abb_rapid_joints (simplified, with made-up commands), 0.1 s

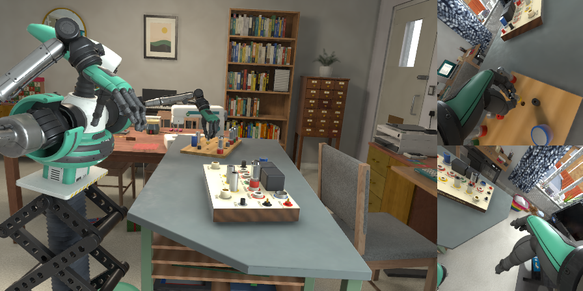R joints 134 91 -69 128 -79 104 -142, 343 -327 288, 1 0 -100, 100 0 1, 96, tips 15 -12 123, 21 106 124, 4 106 125, -13 107 122, -28 104 102. L joints 125 103 -102 91 115 -78 -53, 412 529 84, 2 -1 -100, -76 65 -2, 11, tips 15 -33 124, 24 -60 125, 5 -58 125, -10 -41 59, -21 -40 53. Torso joints 199. Base. Camera 684 -1038 433, -13 96 -24, 99 15 5
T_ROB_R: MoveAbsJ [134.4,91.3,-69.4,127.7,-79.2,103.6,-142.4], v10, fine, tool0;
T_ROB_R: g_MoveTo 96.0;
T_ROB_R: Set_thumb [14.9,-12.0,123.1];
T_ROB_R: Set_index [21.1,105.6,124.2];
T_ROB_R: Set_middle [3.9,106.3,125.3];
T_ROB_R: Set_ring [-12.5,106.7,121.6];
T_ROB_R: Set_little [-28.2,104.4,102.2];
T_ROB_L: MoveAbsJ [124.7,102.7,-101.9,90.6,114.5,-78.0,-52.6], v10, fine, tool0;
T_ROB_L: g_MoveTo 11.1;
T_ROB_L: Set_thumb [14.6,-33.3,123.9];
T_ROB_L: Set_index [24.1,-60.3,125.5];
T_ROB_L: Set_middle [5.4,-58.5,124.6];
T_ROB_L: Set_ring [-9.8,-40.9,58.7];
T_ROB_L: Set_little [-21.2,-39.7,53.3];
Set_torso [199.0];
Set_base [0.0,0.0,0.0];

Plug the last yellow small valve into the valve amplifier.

T_ROB_R: MoveAbsJ [134.4,91.3,-69.4,127.7,-79.3,103.5,-142.4], v10, fine, tool0;
T_ROB_L: MoveAbsJ [125.0,100.0,-98.6,93.6,114.8,-80.1,-47.8], v300, fine, tool0;
T_ROB_L: g_MoveTo 0.0;
T_ROB_L: Set_thumb [17.8,-55.4,115.4];
T_ROB_L: Set_index [21.4,-47.8,120.9];
T_ROB_L: Set_middle [5.3,-48.8,120.4];
T_ROB_L: Set_ring [-9.9,-41.8,57.1];
T_ROB_L: Set_little [-20.7,-39.8,52.7];
